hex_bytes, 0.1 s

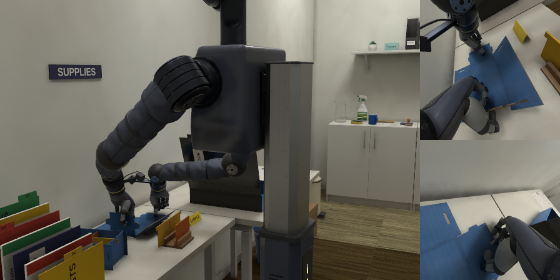R -229 578 1712, 1 100 -7, -10 7 99, 22, tips 17 22 106, 16 74 108, 6 43 74, -10 40 66, -22 39 60. L -304 544 1505, 5 96 -29, -19 -28 -94, 32, tips 16 -21 107, 20 -35 72, 6 -101 124, -13 -110 121, -21 -39 60. Base. Camera 577, 0 15 99, 100 1 0

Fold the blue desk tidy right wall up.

7FE7F97E289B7F880DC79800800800800800800800800800800800800800800800800800800800800800A67800800800800800800800800800800800800800800800800800800
